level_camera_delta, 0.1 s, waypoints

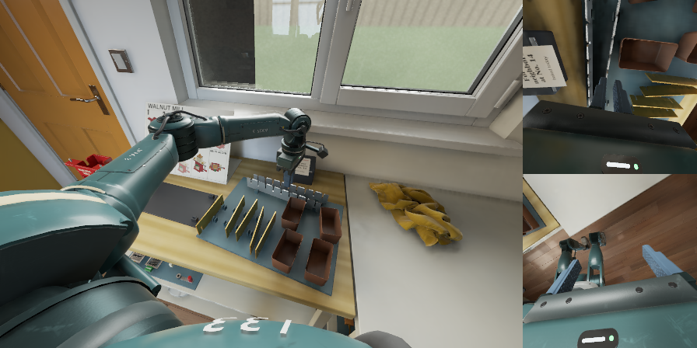R 382 214 -35, 0 100 0, 86 0 -51, 110. L 91 419 478, -1 100 0, -52 -1 -86, 13. Base. Head 31 39. Camera 1325, 0 63 78, 100 0 0

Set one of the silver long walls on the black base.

R499500500500500500500 L498522506500494500500 B500500500 E499500
